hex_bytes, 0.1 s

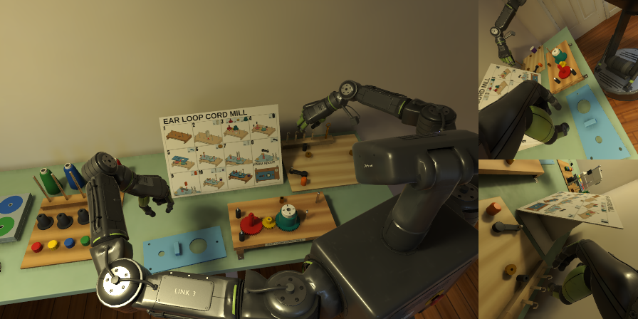R 239 873 1029, -13 92 38, -95 -2 -30, 29, tips 15 25 124, 23 69 125, 6 69 125, -10 40 66, -21 39 60. L -247 793 587, 0 100 -1, -95 0 -31, 15, tips 15 -26 124, 15 -68 126, 6 -44 74, -10 -40 66, -21 -39 59. Base. Camera 1770, -2 71 70, 100 3 0

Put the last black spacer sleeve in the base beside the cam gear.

85B7EF8F18087F6805B25800800800800800800800800800800800800800800800800800800800800800D76800800800800800800800800800800800800800800800800800800
